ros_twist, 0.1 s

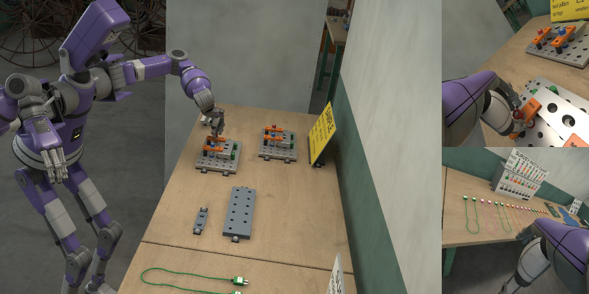R 375 -406 318, 0 0 -100, 92 -38 0, 96, tips 15 -12 123, 21 106 124, 4 106 125, -13 107 122. L 436 425 90, 1 0 -100, 3 -100 0, 25, tips 15 -27 125, 24 -67 125, 6 -67 126, -10 -40 66. Base. Camera 1193 -1091 954, -38 79 -48, 88 47 7

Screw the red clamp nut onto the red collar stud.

right_twist: {linear: {x: 0.000, y: 0.000, z: 0.000}, angular: {x: 0.00, y: 0.00, z: 0.00}}
right_gripper: {position: 0.096}
right_thumb: {thumb_x: 0.000, thumb_y: 0.000, thumb_z: 0.000}
right_index: {index_x: 0.000, index_y: 0.000, index_z: 0.000}
right_middle: {middle_x: 0.000, middle_y: 0.000, middle_z: 0.000}
right_ring: {ring_x: 0.000, ring_y: 0.000, ring_z: 0.000}
left_twist: {linear: {x: -0.001, y: -0.005, z: -0.001}, angular: {x: -0.03, y: 0.05, z: 1.94}}
left_gripper: {position: 0.025}
left_thumb: {thumb_x: 0.000, thumb_y: 0.000, thumb_z: 0.000}
left_index: {index_x: 0.000, index_y: 0.000, index_z: 0.000}
left_middle: {middle_x: 0.000, middle_y: 0.000, middle_z: 0.000}
left_ring: {ring_x: 0.000, ring_y: 0.000, ring_z: 0.000}
cmd_vel: {linear: {x: 0.000, y: 0.000}, angular: {z: 0.00}}
